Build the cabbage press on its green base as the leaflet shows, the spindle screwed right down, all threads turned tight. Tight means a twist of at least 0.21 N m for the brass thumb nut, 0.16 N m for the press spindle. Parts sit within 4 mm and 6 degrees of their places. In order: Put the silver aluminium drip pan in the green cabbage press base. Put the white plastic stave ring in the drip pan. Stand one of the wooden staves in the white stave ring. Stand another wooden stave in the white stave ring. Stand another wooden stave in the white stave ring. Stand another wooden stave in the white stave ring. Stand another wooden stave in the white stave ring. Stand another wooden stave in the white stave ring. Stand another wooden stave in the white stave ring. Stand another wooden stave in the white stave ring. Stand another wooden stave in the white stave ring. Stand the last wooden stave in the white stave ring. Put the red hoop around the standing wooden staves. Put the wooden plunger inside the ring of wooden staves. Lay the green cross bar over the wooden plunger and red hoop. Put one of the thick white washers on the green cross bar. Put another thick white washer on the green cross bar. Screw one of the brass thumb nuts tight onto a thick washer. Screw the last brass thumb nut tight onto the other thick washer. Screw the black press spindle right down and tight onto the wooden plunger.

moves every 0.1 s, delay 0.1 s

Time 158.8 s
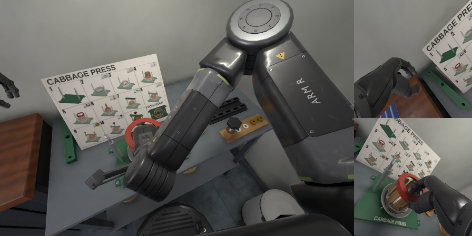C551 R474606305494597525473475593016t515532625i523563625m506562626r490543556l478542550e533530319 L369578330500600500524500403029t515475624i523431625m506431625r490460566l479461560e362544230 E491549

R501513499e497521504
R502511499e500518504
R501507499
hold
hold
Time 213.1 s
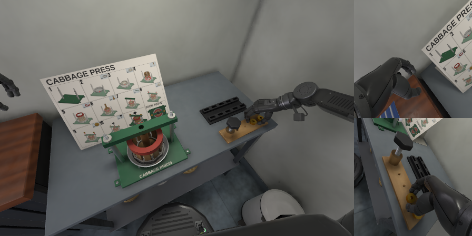C551 R590635355500600500409500541026t515527625i524567626m506568625r490540567l478539560e627557278 L368578330500600500523500403045t516483625i524423626m507423626r490460566l478461559e361544229 E491549

R500500499m500491500
R500501499t501507497i499498498m500499498r500500499l501500499
R501502499t501514495i498497498m500497497r500500497l501500497
Rt502519493i498494497m500495496
Rt502517494r500500497l501500497
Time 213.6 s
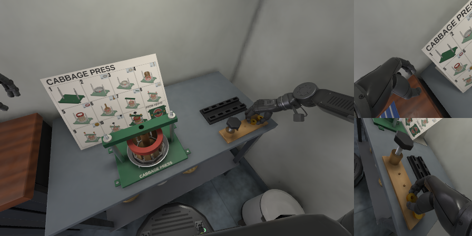C551 R590635355500600500409500541021t515529624i523565625m506566625r490540564l479539558e627557278 L368578330500600500523500403045t516483625i524423626m507423626r490460566l478461559e361544230 E491549

Rt502517495i499490497m499491497r500500497l501500497
Rr500500497
Rr500500497l500500498
R500493500i499491498r500500497l500500498
R500481500
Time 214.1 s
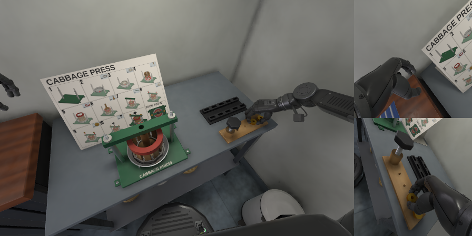C551 R590634355500600500409500541021t515529624i524565625m506566625r490540560l479539554e627557278 L368578330500600500523500403045t516483625i524423626m507423626r490460566l478461559e361544229 E491549

R500466500500499500500r500501497l500501498
R500453500500497500500 L500499499
R499443500500496500500e504486493
R499436500500495500500e502486497
R491435495500494500500r499501499l500501499e502487497
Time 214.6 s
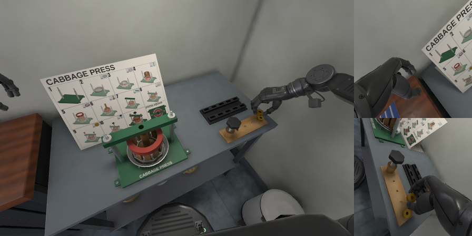C551 R589611355500600501407500537021t515529624i524565626m506566625r490541557l479540552e628552275 L368578330500600500523500403045t516483625i524423626m507423626r490460566l478461559e361544229 E491549

R480439489499493500500
R465448481499493500500
R453462475499493500500r500502499l500501500
R445476470500494500500
R441487468500494500500
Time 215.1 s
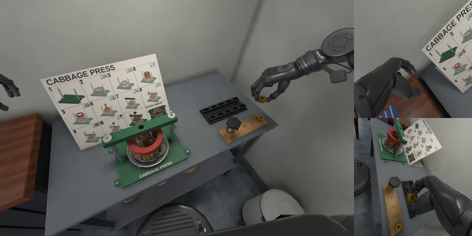C551 R572589345501600500403501526021t515529624i524565626m506566625r490543556l478542551e629548274 L368578330500600500523500403045t516483625i524423626m507423626r490460566l478461559e361544229 E491549

R439494468500495501500
R439498468499495501500e495496512
R439499469499495501500e493495517
R438498469500494501500e488494524
R438499471500494501500e484494530
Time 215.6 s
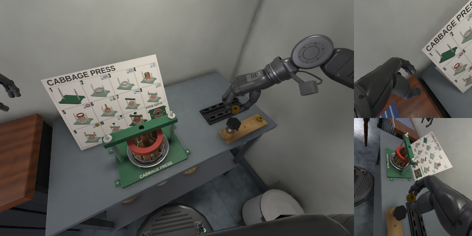C551 R542588330501600500401501517021t515529624i524565626m506566625r490543556l478542551e626547281 L368578330500600500523500403045t516483625i524423626m507423626r490460566l478461559e361544230 E491549

R437497474500495501500e477493537
R436497476500495501500e470489542
R435497478500495501500
R434496481500495500500
R435496484500495500500
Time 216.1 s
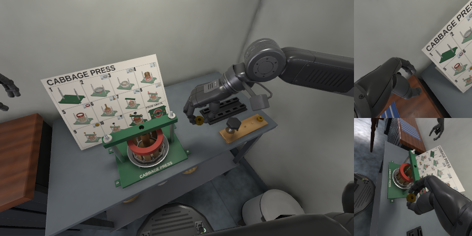C551 R510587318501600500400501508021t515529624i524565626m506566625r490543556l478542551e610542301 L368578330500600500523500403045t516483625i524423626m507423626r490460566l478461559e362544230 E491549

R433494486500495501500e442486543
R433494488500494501500e438486538
R433494489500495501500e434487532
R433494490500495501500e432490527
R434492491501495501500e433492518
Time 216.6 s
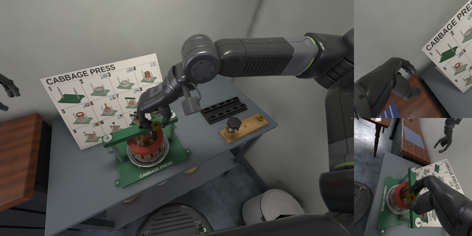C551 R477584311501600499400501499021t515529624i524565626m506566625r490543556l478542551e579535319 L368578329500600500523500403045t516483625i524423626m507423626r490460566l478461559e362544229 E491549

R437494491500495501500e434494514
R442493492500496501500
R450495493500496501500
R462498495501497501500
R475504497501498501500
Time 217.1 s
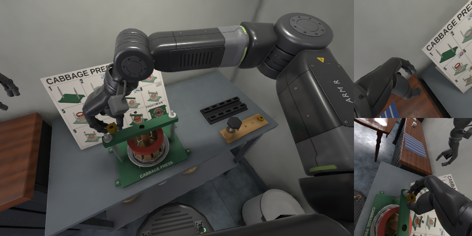C551 R450582307501600499400501491021t515529624i524565626m506566625r490543556l478542551e551534323 L369578329501600500523500403045t516483625i524423626m507423626r490460566l478461559e363544229 E491549

R486506499
Ri498490497m501492497
hold
hold
hold
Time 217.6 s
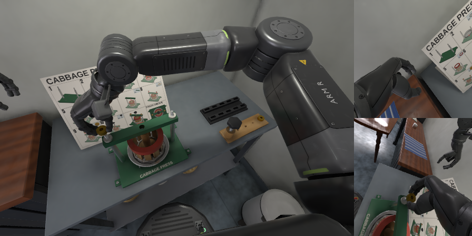C551 R446584307500600500400500491021t515529624i524565625m507566625r490543556l478542551e547535323 L369577329501600500523500403045t516483625i524423626m507423626r490460566l478461559e362544229 E491549

hold
hold
R502499499
hold
hold
R502498499
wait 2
R502503499499500500500
R502507498498500500500
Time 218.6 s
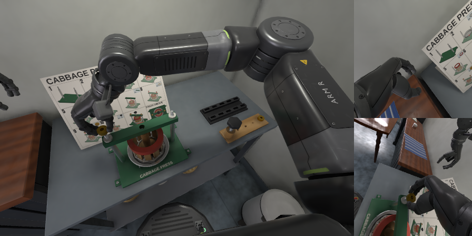C551 R446584307500600500400500491021t515529624i524565625m507566625r490543556l478542551e548535323 L369578329501600500523500403045t516483625i524423626m507423626r490460566l478461559e362544229 E491549

R502510498
R501508499
R501507499e497502500
R501507499e498501500
Re498501500
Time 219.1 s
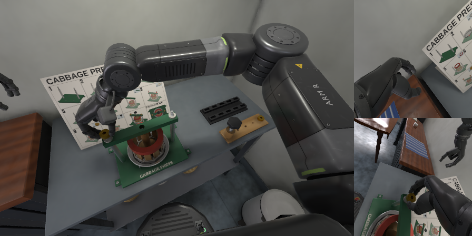C551 R446589307500600498400500491021t515529624i524565625m507566625r490543556l478542551e548538323 L369578330501600500523500403045t516483625i524423626m507423626r490460566l478461559e362544229 E491549

hold
hold
R503501500501500500500t502513497i499493498m499494498
R504501500502500500500t501504499i500498499m500498499
R503501500t500499500i500501500m500501500
R501501500t500498500i500501500
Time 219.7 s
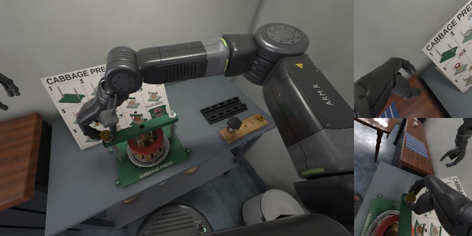C551 R447590307500600500400500491023t515529624i524566625m507567625r490543556l478542551e548537323 L369578330501600500523500403045t516483625i524423626m507423626r490460566l478461559e362544230 E491549

R499501500t500498500i499501500m500501500
R498501500t500497500i499502500m500502500
R498500499t500494500i500506500m500506500r500499501l500499501
R496499498501500500500t500488500i500511500m500511500r500500503l500500503
R491499493t500482499i500515500m500515500r500499504l501498505
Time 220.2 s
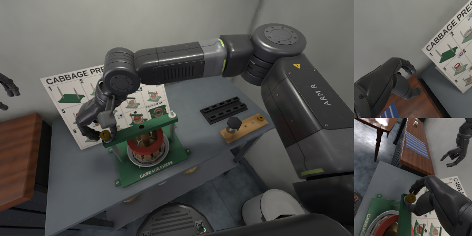C551 R445590307500600500400500491037t515521624i524573626m507573625r490542557l478541552e546538323 L369578329501600500523500403045t516483625i524423626m507423626r490460566l478461559e362544229 E491549

R485498489t500483500i500516500m500517500r500497505l500499503
R483499488t500488500i500513500r500498506l501498505
R484499491m499506500
R486499497r500501503e484499497
R486499500r500500502l500500502e485500497
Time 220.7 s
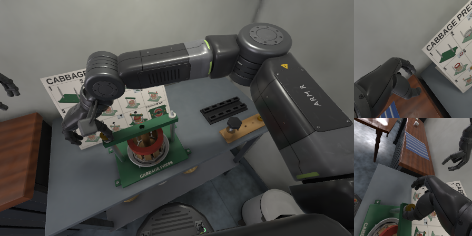C551 R437590303501600500400501491077t516498624i524590626m506590625r490541565l479539559e538537322 L369577329500600500523500403045t516483625i524423626m507423626r490460566l478461559e362544229 E491549

R486499506t499506500e486501497
R488499510t495509501
R493499514t491511501
R498499517t487511501
R505500518t484509500
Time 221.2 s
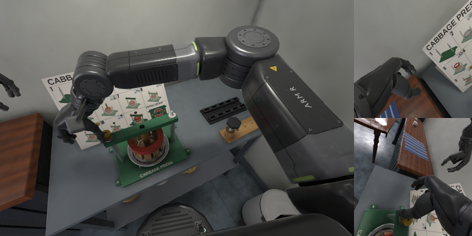C551 R433590306501600500400501492070t530505624i524590626m506590625r490540566l478539560e534538322 L369578330501600500523500403045t516483625i524423626m507423626r490460566l478461559e362544231 E491549

R510501516t481504500
R515502512t478497499
R517502504t481487499
R516502495t489482499
R511500488t496483499
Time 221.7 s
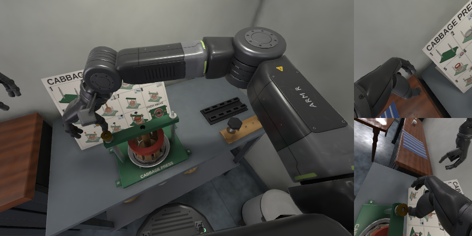C551 R438591308501600500400501491066t504509623i524590626m506590625r490540566l478539560e539539322 L369578330500600500523500403045t516483625i524423626m507423626r490460566l478461559e363544229 E491549

R504499486t503492500
R498499486t506496500
R494499489t509499501
R491499490t511502502e487497497
R487499493t514506502e486499497
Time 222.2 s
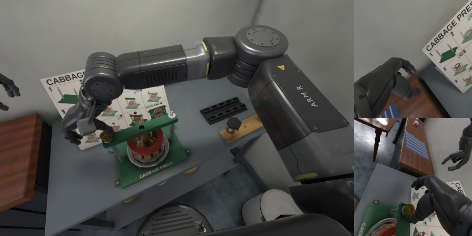C551 R437591304501600501400501491081t505494622i524590626m506590625r490540566l478539560e537537321 L369578329500600500523500403045t516483625i524423626m507423626r490460566l478461559e362544229 E491549

R485499496t514510502e486501497
R485499503t510516502e487502497
R489499510t501516501
R497500515t497513500
R505500516t495507500
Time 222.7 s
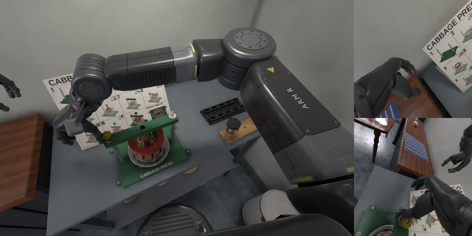C551 R432592306501600500400501491067t526508624i524590626m506590625r490540566l478539560e533539322 L369579330501600500523500403045t516483625i524423626m507423626r490460566l478461559e363544230 E491549

R510500514t493502500
R514500511t491496501
R516501506t489489501
R517502501t487482500
R516502496t487475500
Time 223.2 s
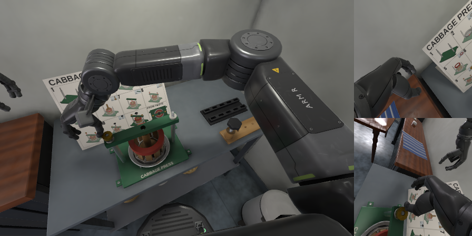C551 R436591308500600500400500491049t518526623i524590626m506590625r490540566l478539560e538539322 L369579330501600500523500403045t516483625i524423626m507423626r490460566l478461559e363544230 E491549

R515503493t490469499
R511503488t496463499
R506503485t502465497
R497500485t508480497
R490499491500500500500t509501501
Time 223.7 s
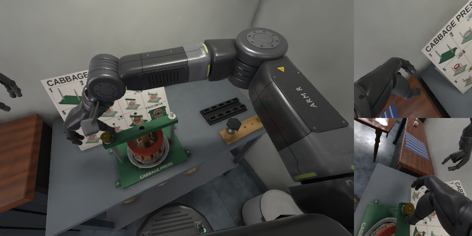C551 R437592304500600500400500490087t507488621i524590626m506590625r490540566l478539560e538539322 L369578330500600500523500403045t516483625i524423626m507423626r490460566l478461559e362544229 E491549

R487500497t508511503e486498497
R488500502t506513503
R490499507t501516503
R492499511t495516501
R496500511t492514501
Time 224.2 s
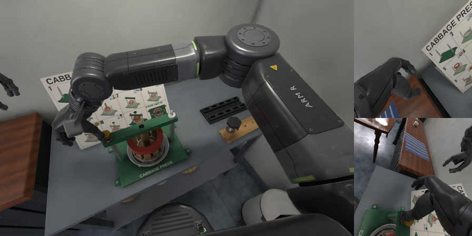C551 R432591304501600500400501491077t526498624i524590626m506590625r490540566l478539560e533538321 L369577330501600500523500403045t516483625i524423626m507423626r490460566l478461559e362544230 E491549

Rt490513501
Rt488508500
Rt486502499
Rt488498499
Rt490495499
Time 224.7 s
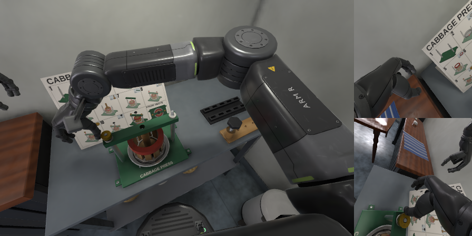C551 R432591305501600500400501491061t513514624i524590626m506590625r490540566l478539560e533538321 L369578330501600500523500403045t516483625i524423626m507423626r490460566l478461559e363544229 E491549

Rt494492500
Rt497490500
Rt499489500
Rt501488499
Rt502487499
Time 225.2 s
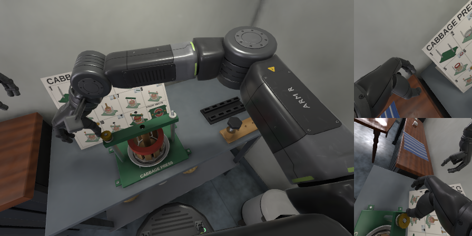C551 R432591305500600500400500490064t509511624i524590626m506590625r490540566l478539560e533538321 L369578330501600500523500403045t516483625i524423626m507423626r490460566l478461559e363544230 E491549

R504499501t503486499
R506499505t504484499
R508500509t505483499
R512500510t505482498
R515500507t506482498
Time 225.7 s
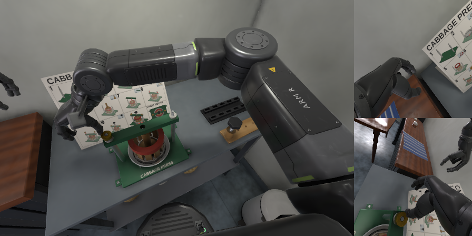C551 R433591308500600500401500490068t510507624i524590626m506590625r490540566l478539560e535539321 L369578329501600500523500403045t516483625i524423626m507423626r490460566l478461559e363544229 E491549

R517500501t507483498
R516499495t508488498
R512499491t508496499
R508499490t501507501
R503500489t498511502
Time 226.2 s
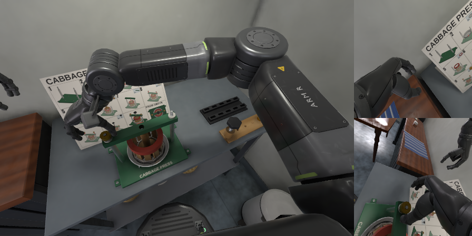C551 R438591307500600500400500490082t519493623i524590626m506590625r490540566l478539560e539539322 L369577329501600500523500403045t516483625i524423626m507423626r490460566l478461559e362544229 E491549

R499500488t497510502
R495499489t498507501e489494497
R491499491t499508501
R487499495t500510501
R486499500t498512501
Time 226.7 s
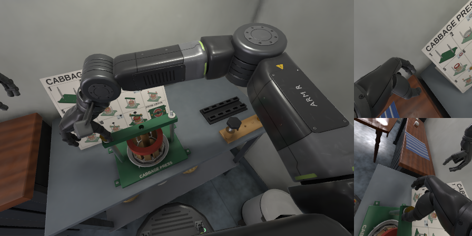C551 R435592302501600500400501490079t519495624i524590626m506590625r490540566l478539560e535537321 L369577330500600500523500403045t516483625i524423626m507423626r490460566l478461559e362544230 E491549

R488499507t496514501
R492499513t492514500
R499500517t490510500
R504501517t488504499
R510501513t491497500
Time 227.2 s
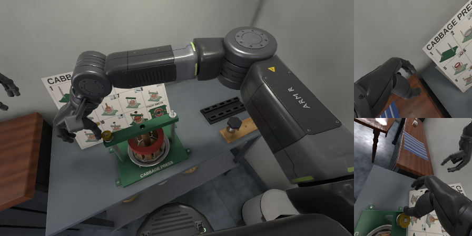C551 R432591307501600500400501491060t516515624i524590626m506590625r490540566l478539560e534539321 L369578330501600500523500403045t516483625i524423626m507423626r490460566l478461559e363544230 E491549

R513500509t493493500
R515500503t496489500
R515500497t500488500
R513500492t503488500
R509499488t505489500
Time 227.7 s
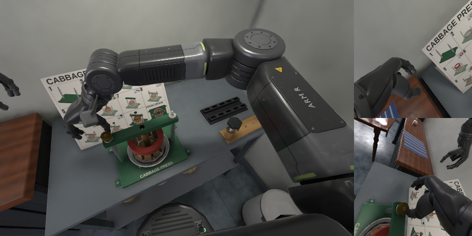C551 R438592308500600500400500490069t506506624i524590626m506590625r490540566l478539560e539539322 L369578329501600500523500403045t516483625i524423626m507423626r490460566l478461559e362544229 E491549

R504499486t508492500
R499499485t510496500e494494498
R494499487t510500500e489494497
R490499490t509504501
R488499495t506506501
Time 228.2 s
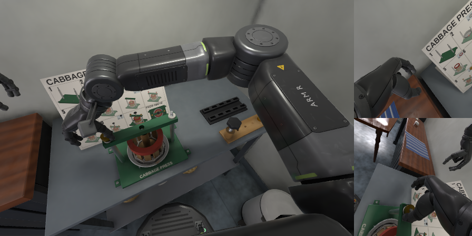C551 R436592303501600500400501490080t518495623i524590626m506590625r490540566l478539560e537538322 L369578329500600500523500403045t516483625i524423626m507423626r490460566l478461559e362544229 E491549

R487499501t502508501
R489499507t498510501
R493499511t496510501
R499499514t494509500
R503500516t488507500
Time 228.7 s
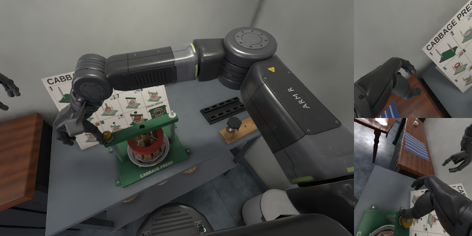C551 R432592305501600500400501491070t529505624i524590626m506590625r490540566l478539560e533539322 L369578330501600500523500403045t516483625i524423626m507423626r490460566l478461559e362544230 E491549

R508501516t485503500
R513501513t484496500
R517502508t485490500
R518502502t486483499
R516502494t492479499
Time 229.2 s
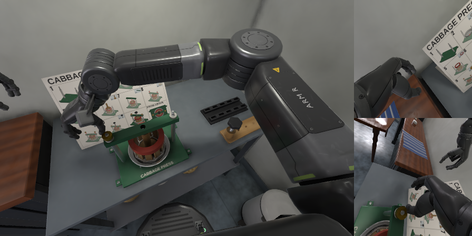C551 R436592309500600500400500491055t509520623i524590626m506590625r490540566l478539560e539539322 L369578330501600500523500403045t516483625i524423626m507423626r490460566l478461559e363544230 E491549

R514502490t498476499
R514499491t502485499e509496501
R517498497t507496501e513494501
R520499500t508504502
R519499501t507507502
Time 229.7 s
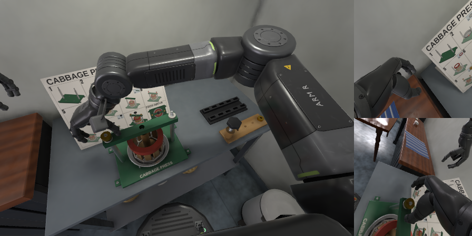C551 R443592307500600501400500490078t511497624i524590626m506590625r490540566l478539560e544538323 L369578330501600500523500403045t516483625i524423626m507423626r490460566l478461559e362544230 E491549

R513500501t504506501
hold
hold
Rt500502500i500498500m500497500
Rt500504500i500496500m500495500
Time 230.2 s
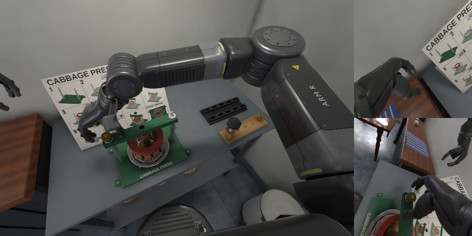C551 R446593307500600500400500490071t515503625i524590626m506589625r490540566l478539560e547539323 L369578330501600500523500403045t516483625i524423626m507423626r490460566l478461559e362544230 E491549

Rt500504500m500495500
Rt500504500i500496500m500495500
Rt500504500i500496500m500495500
Rt500504500i500496500m500495500
Rt500504500i500496500m500495500
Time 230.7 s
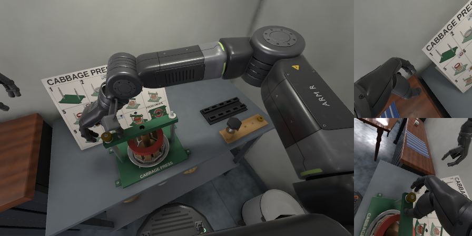C551 R446593307500600500400501490058t515509625i524584626m506581625r490540566l478539560e547538323 L369578330501600500523500403045t516483625i524423626m507423626r490460566l478461559e362544229 E491549

Rt500504500i500496500m500495500
Rt500504500i500495500m500495500
Rt500504500i500495500m500495500
Rt500504500i500495500m500495500
Rt500504500i500494500m500495500
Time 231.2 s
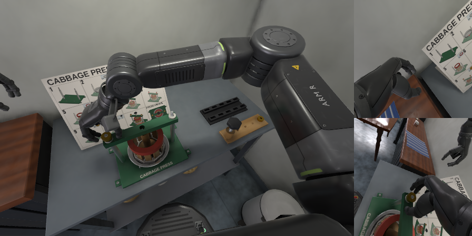C551 R446593307501600500400501490045t515515625i524577626m506573625r490540566l478539560e547538323 L369578330501600500523500403045t516483625i524423626m507423626r490460566l478461559e362544229 E491549

Rt500504500i500494500m500495500
Rt500505500i500494500m500495500
Rt500505500i500494500m500495500
Rt500505500i500494500m500495500
Rt500505500i500494500m500495500
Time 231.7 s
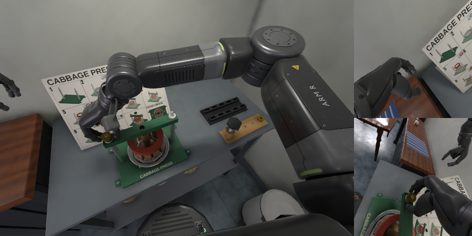C551 R446593307500600500400500490030t515522625i524568626m506567625r490540566l478539560e547538323 L369578330501600500523500403045t516483625i524423626m507423626r490460566l478461559e362544229 E491549

Rt500505500i500499500m500501500
Rt500505500
Rt500505500
Rt500505500
Rt500501499i500497499m500499499
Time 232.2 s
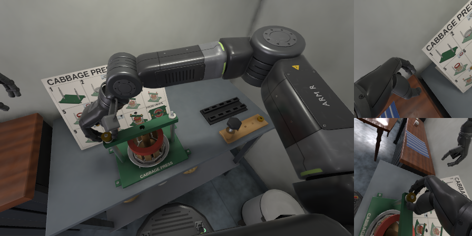C551 R446593307501600500400501490022t515529624i524566626m506566625r490540565l479539559e547538323 L369578330501600500523500403045t516483625i524423626m507423626r490460566l478461559e362544230 E491549

Rt501510497i499491498m500494498r500500499l501500499
Rt502520493i498487496m500489496r500500497l501500497
Rt503528490i498484495m500487495
Rr500500497l501500497
Rt502524491i498487496m500490496r500500497l501501497
Rt501520493i498488496m500492497
Rr500500497l500500498
Rr500500497l500500498
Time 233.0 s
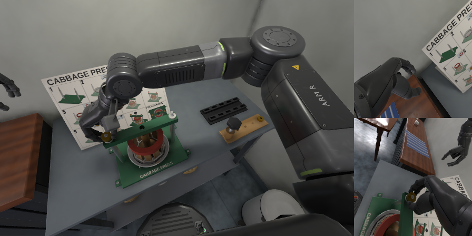C551 R446593307500600500400501490020t516530624i525565625m506565625r490540560l479540555e547539323 L369578330501600500523500403045t516483625i524423626m507423626r490460566l478461559e362544229 E491549

R501498498500503500500t502522492m500491496l500500498
R501498498500510500500t502525491i497486496m500489496r500501498l500501498
R501498498500515500500t502523492i497487496m500490496r500501498
R501498498500518501500t503520493i497488497m500491497l500501499
R501498499500518501500r499501499l500501499
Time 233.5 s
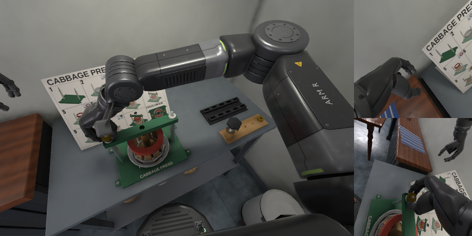C551 R446593307500600500400500508020t512530624i525565625m506566625r490541557l479541552e547535323 L369578330501600500523500403045t516483625i524423626m507423626r490460566l478461559e362544229 E491549

R501498499500518500500t506523492i497487496m499489496
R501499500500518500500t508527490i497486495m499488495r500501499l500501499e490488496
R501499500500518500500t509529488i497484494m499486494r500502499
R501498499501518500500
R501498499501518500500t511529488m500488495
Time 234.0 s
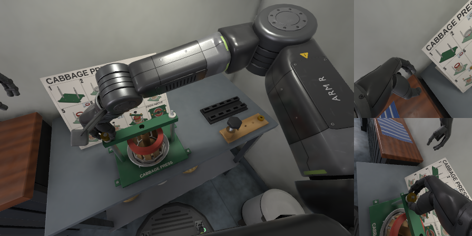C551 R446592306500600500407500537019t511530623i524565625m506565625r490543556l478542551e544529321 L369577329501600500523500403045t516483625i524423626m507423626r490460566l478461559e362544229 E491549

R501498499500518500500
R501498499500519500500
R501498499500519500500
R501498499500518500500t513529488
R501498499500516500500e486492495
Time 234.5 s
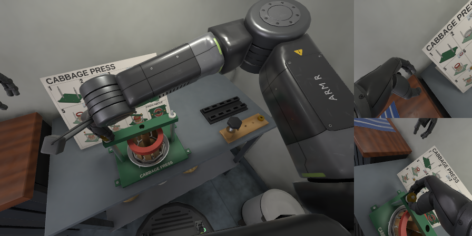C551 R446592306500600500423500563019t510531623i524564625m507565625r490543556l478542551e539527320 L369577329501600500523500403045t516483625i524423626m507423626r490460566l478461559e362544229 E491549

R501498499500512499500
R501498499500508499500t515529488m499487495
R501498499500506500500
R501498499500506500500t517529488e492504499
R501498499500507500500
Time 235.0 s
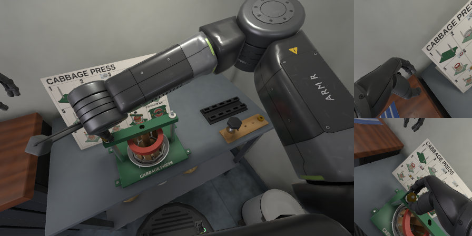C551 R446592306500600500432500574018t510531623i524564625m507565625r490543556l478542551e535526319 L369578330501600500523500403045t516483625i524423626m507423626r490460566l478461559e362544229 E491549

R501498499500507500500e494504500
R501498499500507500500t518530487i497484494e493506500
R501499499500499500500e498499499
hold
hold
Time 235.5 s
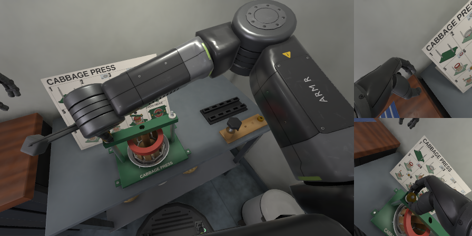C551 R446592307500600500434500575018t511531623i525564625m506564625r490543556l478542551e535527319 L369578330501600500523500403045t516483625i524423626m507423626r490460566l478461559e362544229 E491549

R501499498500500500500t518530487
hold
Rt511519494i497490497m499492497
Rt502503500i499498500m500499500
Rt500499500i500501500m500501500
Rt501499500i500501500m500501500
R501499499t501498500i500502500m500502500
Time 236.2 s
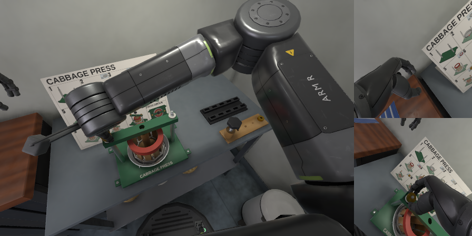C551 R446592307500600500434500575022t510529624i525566625m506566625r490543556l478542551e535527319 L369578330501600500523500403045t516483625i524423626m507423626r490460566l478461559e362544229 E491549

R501499499t501498500i500502500m500502500
Rt502492500i500507500m500508500r500498502l500499502
Rt504490500i499508500m500510500r500499504l500499503
Rt503492500m500507500r500498507l501498506
Rt502497500m500502500l501499503
